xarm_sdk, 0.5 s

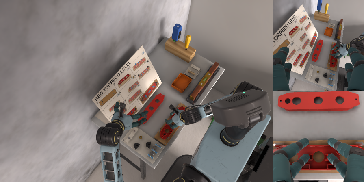R 328 -128 843, 47 1 -88, -1 -100 -1, 36, tips 19 -26 131, 19 26 131, -19 27 131, -19 -27 131. L 435 83 1181, 17 -76 -63, -96 -28 9, 112, tips 19 66 131, 19 -66 131, -19 -66 131, -19 66 131. Base. Camera 114 412 2204, 31 -37 -88, -80 -60 -3
right.set_servo_cartesian([327.5, -128.2, 843.5, -179.1, -27.9, -0.8])
right.set_gripper_position(275)
right.move_thumb(18.6, -26.3, 131.2)
right.move_index(18.6, 26.0, 131.2)
right.move_middle(-18.6, 27.2, 131.2)
right.move_ring(-18.6, -27.5, 131.3)
left.set_servo_cartesian([434.9, 82.6, 1180.8, 172.2, -50.4, -67.6])
left.set_gripper_position(850)
left.move_thumb(18.6, 66.1, 131.0)
left.move_index(18.6, -66.2, 131.0)
left.move_middle(-18.6, -66.2, 131.0)
left.move_ring(-18.6, 66.2, 131.0)
base.move(0.0, 0.0, 0.0)

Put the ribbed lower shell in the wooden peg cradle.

right.set_servo_cartesian([327.0, -128.6, 836.5, -179.2, -27.8, -0.8])
right.set_gripper_position(327)
right.move_thumb(18.6, -32.3, 131.2)
right.move_index(18.6, 32.0, 131.2)
right.move_middle(-18.6, 21.1, 129.1)
right.move_ring(-18.6, -20.4, 129.3)
left.set_servo_cartesian([434.9, 82.7, 1180.8, 172.1, -50.4, -67.5])
base.move(-0.1, 0.2, 0.0)
